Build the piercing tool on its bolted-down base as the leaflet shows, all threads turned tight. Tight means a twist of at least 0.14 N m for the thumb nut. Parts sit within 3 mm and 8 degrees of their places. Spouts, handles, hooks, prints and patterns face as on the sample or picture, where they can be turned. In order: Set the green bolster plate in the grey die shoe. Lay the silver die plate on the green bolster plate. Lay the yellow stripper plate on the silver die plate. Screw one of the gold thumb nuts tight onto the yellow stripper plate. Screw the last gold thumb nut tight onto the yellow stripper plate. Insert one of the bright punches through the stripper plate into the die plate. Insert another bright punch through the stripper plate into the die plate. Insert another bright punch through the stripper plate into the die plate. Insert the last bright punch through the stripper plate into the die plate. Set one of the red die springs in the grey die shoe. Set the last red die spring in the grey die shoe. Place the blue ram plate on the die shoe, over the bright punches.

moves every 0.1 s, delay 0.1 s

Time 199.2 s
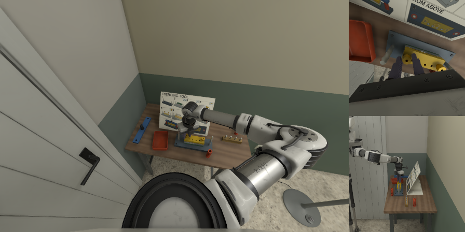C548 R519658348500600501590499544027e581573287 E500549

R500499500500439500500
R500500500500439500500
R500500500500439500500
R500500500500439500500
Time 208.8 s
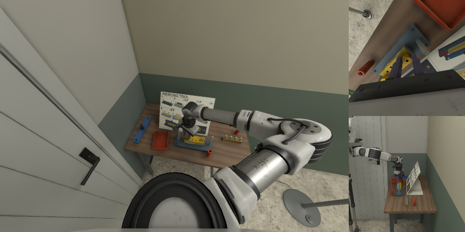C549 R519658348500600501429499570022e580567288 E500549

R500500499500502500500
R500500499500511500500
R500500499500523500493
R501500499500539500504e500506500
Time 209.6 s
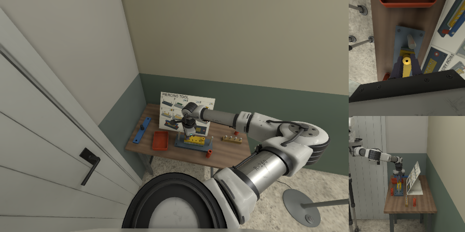C549 R519659348501600501489499599020e580570288 E500549

R500500500500559500500
R501500499500559500500
R501500499500558501500e502509496
R500500499500558501500
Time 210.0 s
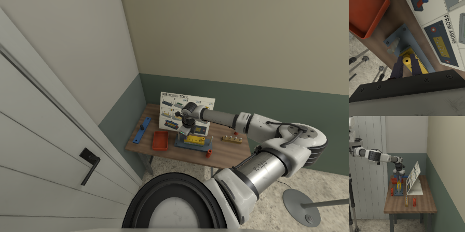C549 R519659348501600501572499570020e581573287 E500549

R500500500500558500500
R500500500500558500500
R500500500500558500500e502511497
R501500500500559500500
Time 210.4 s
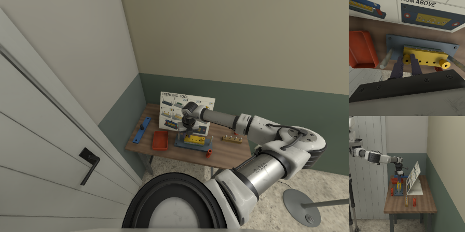C549 R519659348501600501600499507020e581574287 E500549

R500500500500559500500
R500500500500558500500
R500500500500558500500
R500500500500558500500
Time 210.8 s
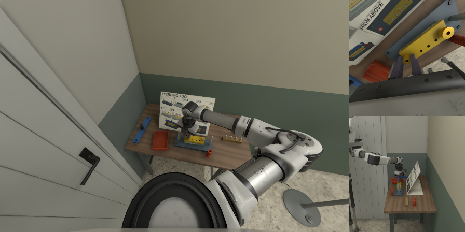C549 R519659348501600501574500433020e581578286 E500549

R500500500500558500500
R500500500500498500500
hold
hold
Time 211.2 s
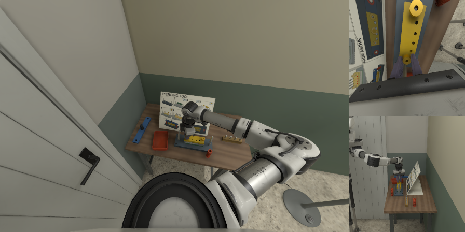C549 R519659348501600501540500408021e581579286 E500549

hold
hold
R500500500500509500500
R500500500500519500500
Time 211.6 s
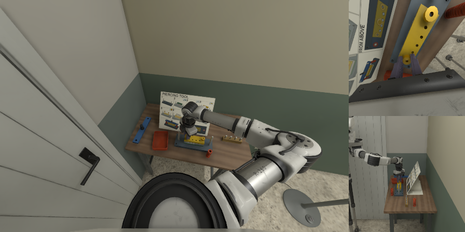C549 R519659348501600501543500410020e581579286 E500549

R500500500500525500500
R500500500500524500500
R500500500500522500500
R500500500500518500500
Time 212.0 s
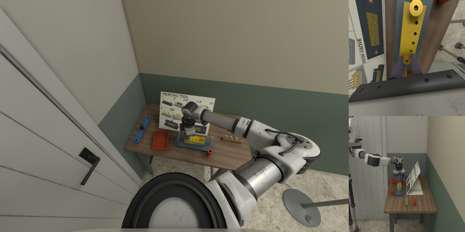C549 R519659348501600501514501401021e582580286 E500549

R500500500500511500500
hold
hold
R500500500500510500500
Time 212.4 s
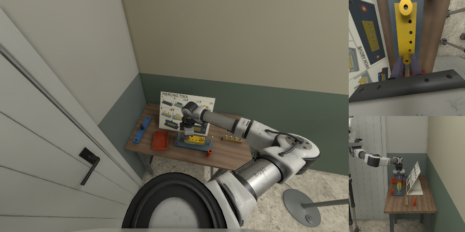C549 R519659348501600501501501400021e582581286 E500549

R500500500500519500500
R500500500500523500500e500507499
R500500500500522500500
R500500500500520500500
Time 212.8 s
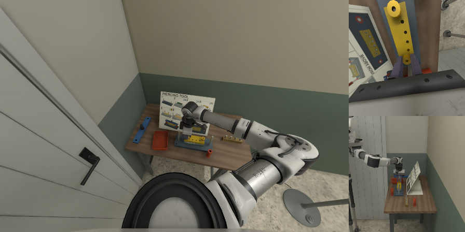C548 R519658348501600501478501402021e582581285 E500549

R500500500500517500500
R500500500500511500500
hold
hold
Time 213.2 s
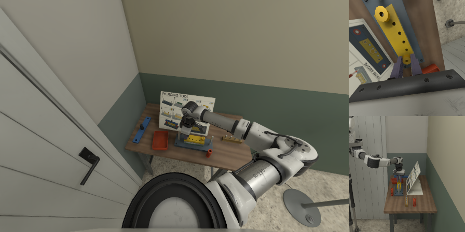C549 R519658348501600500460501408021e582583285 E500549

R500500500500501500510
R500500500500501500509
hold
hold
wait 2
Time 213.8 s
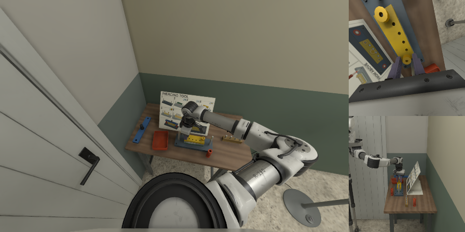C549 R519658348501600500460501409031e582583285 E500549

R500498500
R500490500
R502480500
R508474502500499500500
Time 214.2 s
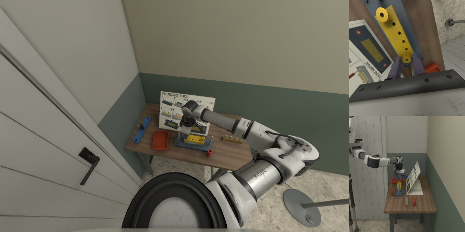C549 R519654348501600500459501409030e582581285 E500549

R518473505
R533481508500499500500
R546491511500498500500
R559498514500497500500
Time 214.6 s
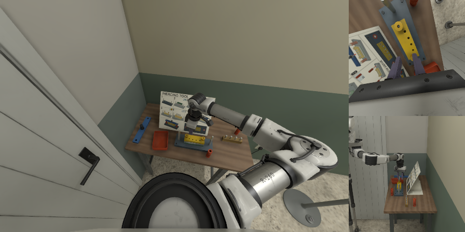C548 R531646351501600501461501408030e584576279 E500549

R566500516500497500500
R570501515500497500500e506503481
R569501512
R567501507501498500500
